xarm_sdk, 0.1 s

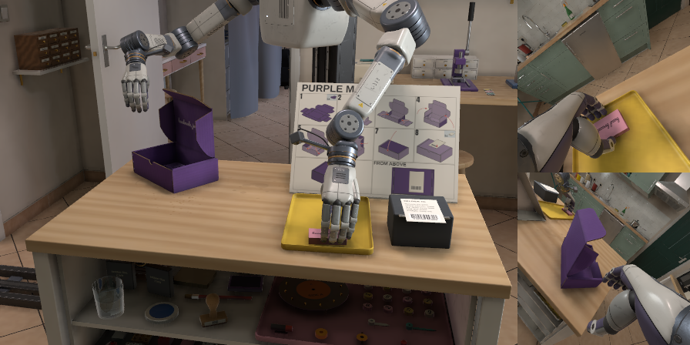R 568 -97 163, 1 18 -98, 47 87 17, 78, tips 15 0 124, 21 93 125, 4 93 125, -12 94 122, -28 95 107. L 489 668 29, 7 -7 -100, -64 -77 0, 46, tips 16 -20 124, 21 -80 125, 4 -81 125, -12 -84 122, -27 -85 109. Base. Camera 1188 1451 541, -52 -78 -34, -83 56 -1
right.set_servo_cartesian([567.9, -96.9, 162.7, 170.4, -4.2, 152.3])
right.set_gripper_position(692)
right.move_thumb(14.7, 0.0, 124.3)
right.move_index(21.3, 93.1, 125.2)
right.move_middle(3.9, 93.1, 125.1)
right.move_ring(-12.2, 93.6, 121.5)
right.move_little(-27.6, 94.5, 107.2)
left.set_servo_cartesian([489.1, 668.3, 28.5, 179.8, -5.6, -39.7])
left.set_gripper_position(407)
left.move_thumb(15.8, -19.6, 123.8)
left.move_index(20.8, -79.6, 125.0)
left.move_middle(4.2, -81.4, 124.7)
left.move_ring(-12.4, -83.7, 121.7)
left.move_little(-27.5, -85.0, 109.5)
base.move(0.0, 0.0, 0.0)

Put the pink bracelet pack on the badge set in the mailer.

right.set_servo_cartesian([567.7, -97.2, 162.7, 170.4, -4.2, 152.3])
right.set_gripper_position(696)
right.move_thumb(14.8, 0.1, 124.3)
right.move_index(20.5, 93.9, 125.4)
right.move_middle(3.9, 93.3, 125.1)
right.move_ring(-12.2, 93.8, 121.5)
right.move_little(-27.6, 94.7, 107.2)
left.set_servo_cartesian([489.1, 668.3, 19.5, 179.9, -5.6, -39.7])
left.set_gripper_position(506)
left.move_thumb(15.5, -11.0, 124.6)
left.move_index(20.8, -82.9, 124.8)
left.move_middle(4.2, -82.7, 125.2)
left.move_ring(-12.5, -83.5, 121.7)
left.move_little(-27.6, -85.1, 109.4)
base.move(-0.2, 0.2, 0.0)
